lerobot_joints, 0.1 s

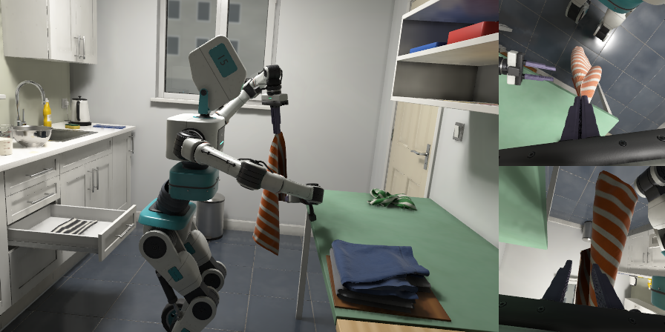R joints 79 36 -99 73 -18 62 -100, 476 -10 872, -25 90 -35, -96 -27 0, 41. L joints 139 24 -95 93 126 -104 -70, 383 99 1152, 15 8 -98, -64 76 -4, 2. Torso joints 286. Base. Camera 365 -1690 1353, -5 98 -20, 100 7 7
{"right_j1.pos": 78.7, "right_j2.pos": 36.0, "right_j3.pos": -99.4, "right_j4.pos": 73.5, "right_j5.pos": -18.5, "right_j6.pos": 62.5, "right_j7.pos": -100.5, "right_grip.pos": 32, "left_j1.pos": 139.0, "left_j2.pos": 24.2, "left_j3.pos": -94.9, "left_j4.pos": 93.3, "left_j5.pos": 125.8, "left_j6.pos": -103.8, "left_j7.pos": -69.7, "left_grip.pos": 1, "t1.pos": 286.2, "forward.pos": 0.0, "left.pos": 0.0, "turn_left.pos": 0.0}

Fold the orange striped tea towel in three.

{"right_j1.pos": 78.7, "right_j2.pos": 36.0, "right_j3.pos": -99.4, "right_j4.pos": 73.5, "right_j5.pos": -18.5, "right_j6.pos": 62.5, "right_j7.pos": -100.5, "right_grip.pos": 32, "left_j1.pos": 139.0, "left_j2.pos": 24.2, "left_j3.pos": -94.9, "left_j4.pos": 93.3, "left_j5.pos": 125.8, "left_j6.pos": -103.8, "left_j7.pos": -69.8, "left_grip.pos": 0, "t1.pos": 286.2, "forward.pos": 0.0, "left.pos": 0.1, "turn_left.pos": 0.0}
